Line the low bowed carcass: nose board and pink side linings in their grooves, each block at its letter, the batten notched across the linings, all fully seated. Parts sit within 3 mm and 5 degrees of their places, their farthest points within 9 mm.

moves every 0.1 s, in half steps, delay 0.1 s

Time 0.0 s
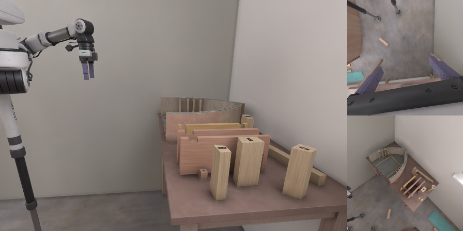C516 R396520482500600500479500598110e309485496

hold
R501496492
R505492478
R508482454501502498500
R514472430499504497500
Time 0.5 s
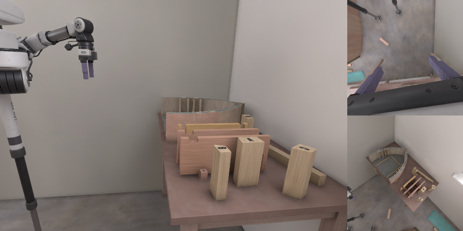C516 R397519479500600500479500598110e310484496

R516468414500508496500e546488515
R519468406500510496500e558492522
R521470403500510496500e573492523
R520470400500508494500e583486519
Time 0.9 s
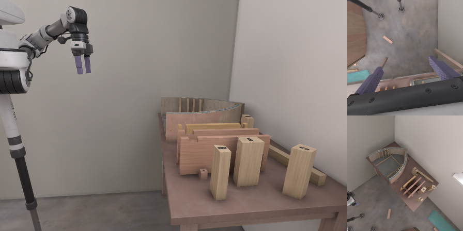C516 R401512461504600500485500599110e319480499

R520472400499508493500e595490517
R521474403499510493500e614496517
R521478401498510495500e628494509
R522480399500510496500e617474490
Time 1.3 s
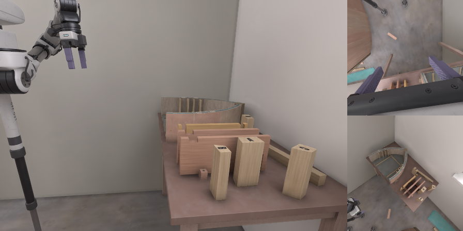C516 R405506439509600500492501600110e339478502

R520482398500510494500e612466475
R518484397500510494500e603462465
R520486398499510493500e615472457
R522490399499508493500e632486448
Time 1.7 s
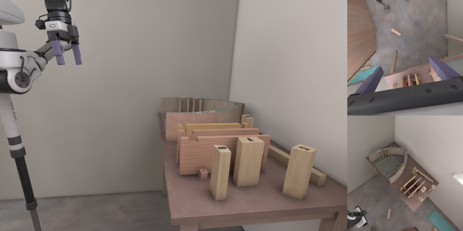C516 R409502417513599500499500600110e364471498

R522492399500508494500e634492438
R521496403500508496500e618492428
R516498420499506497500e598502434
R509498445e574512451
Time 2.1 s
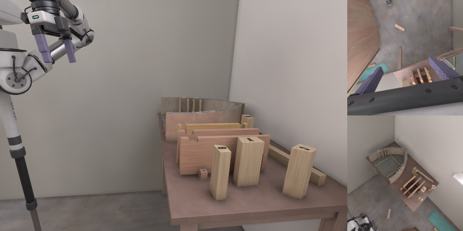C516 R414501396516599500505500600110e390468485

R506498470e544512471
Re518506488
hold
hold
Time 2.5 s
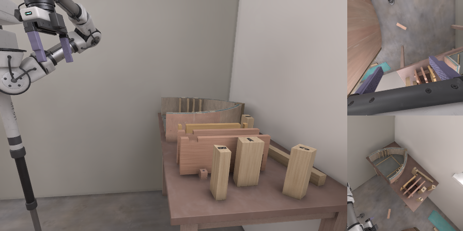C516 R415500390516599499505500600110e401470478

hold
B503500501
B509499502
B518497504
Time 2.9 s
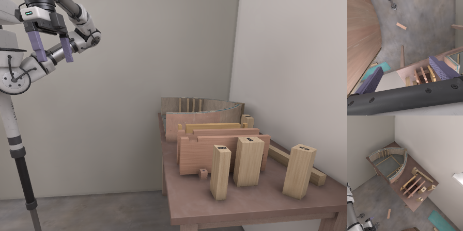C516 R415500391517599499505500600110e401470478

B528496506
B537495508
B544495510
B551494511
